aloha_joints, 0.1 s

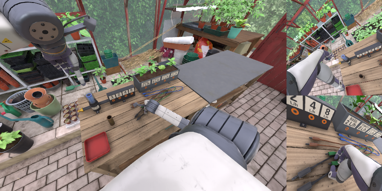R joints -11 33 -7 118 1 -76 66, 442 -346 799, 9 10 -99, 75 -66 0, 12, tips 18 28 106, 18 66 108, 6 43 75, -10 40 67, -22 39 59. L joints 111 12 -83 97 -105 96 -97, 518 -52 1228, 0 0 -100, -100 0 0, 96, tips 15 12 123, 21 -106 124, 4 -106 125, -13 -107 122, -28 -104 102. Torso joints 741. Base. Camera 111 -50 1452, 52 -43 -74, -63 -77 0
[1.945, 0.213, -1.442, 1.688, -1.828, 1.668, -1.697, 1.00, 0.015, 0.012, 0.123, 0.021, -0.106, 0.124, 0.004, -0.106, 0.125, -0.013, -0.107, 0.122, -0.028, -0.104, 0.102, -0.195, 0.572, -0.118, 2.056, 0.014, -1.320, 1.147, 0.13, 0.018, 0.028, 0.106, 0.018, 0.066, 0.108, 0.006, 0.043, 0.075, -0.010, 0.040, 0.067, -0.022, 0.039, 0.059, 0.741, 0.000, 0.000, 0.000]

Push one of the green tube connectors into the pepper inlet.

[1.945, 0.213, -1.442, 1.688, -1.828, 1.668, -1.697, 1.00, 0.015, 0.012, 0.123, 0.021, -0.106, 0.124, 0.004, -0.106, 0.125, -0.013, -0.107, 0.122, -0.028, -0.104, 0.102, -0.199, 0.573, -0.117, 2.055, 0.015, -1.315, 1.147, 0.12, 0.018, 0.027, 0.106, 0.018, 0.066, 0.108, 0.006, 0.043, 0.075, -0.010, 0.040, 0.066, -0.021, 0.039, 0.059, 0.741, 0.000, 0.000, 0.000]
